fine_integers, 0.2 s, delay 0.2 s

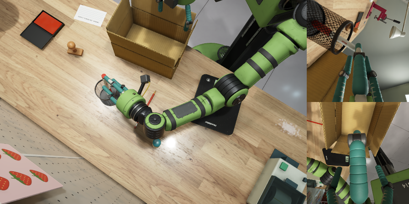R 410 52 280, 0 0 -100, 0 -100 0, 102. L 683 147 144, 41 -87 -28, 79 19 58, 33. Camera 633 440 897, -9 -23 -97, -95 32 1
41026,5208,28002,-31394,-1,-2,10193,68339,14689,14379,14474,11816,-3311,3302

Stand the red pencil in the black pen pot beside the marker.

40978,5256,28019,-31399,-1,-11,10197,66551,18199,13699,17554,12180,-2609,3302
